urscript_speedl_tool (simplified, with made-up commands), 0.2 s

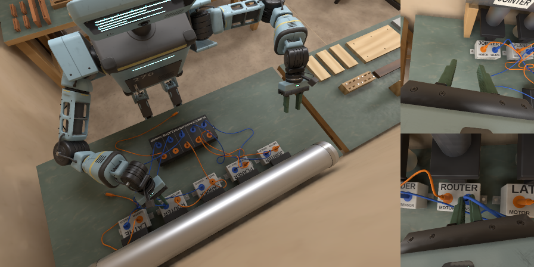R -136 852 47, 37 84 -41, -75 1 -66, 11. L 408 736 429, 18 79 -59, -96 0 -28, 44. Base. Camera 935, 2 92 39, 100 -2 0

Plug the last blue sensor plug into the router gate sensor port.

right: speedl(in_tool([-0.009, -0.001, 0.012, 0.00, 0.00, 0.00]), a=5)
right: rq_move(255)
left: speedl(in_tool([0.000, 0.000, 0.000, 0.00, 0.00, 0.00]), a=5)
left: rq_move(153)
set_base([0.000, 0.000, 0.00])
